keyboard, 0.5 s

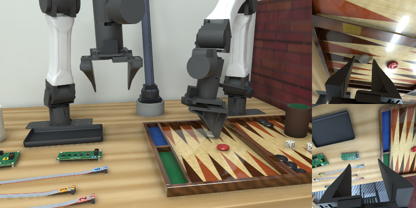R -104 135 674, 2 100 3, 98 -3 19, 75. L 159 274 748, -16 99 -3, 16 0 -99, 50. Camera 298, 0 26 97, 100 0 0

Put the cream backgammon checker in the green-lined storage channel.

L> a1 f4 s1 x4
